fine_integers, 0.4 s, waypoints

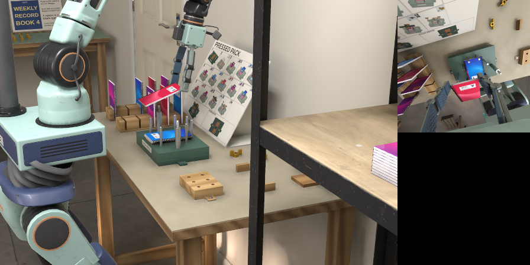R 449 160 202, -24 4 -97, -14 -99 0, 78. Camera -421 -1491 662, 47 82 -32, 87 -49 0
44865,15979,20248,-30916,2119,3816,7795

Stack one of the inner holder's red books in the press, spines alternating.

45000,11263,13498,-30051,2034,7921,7309
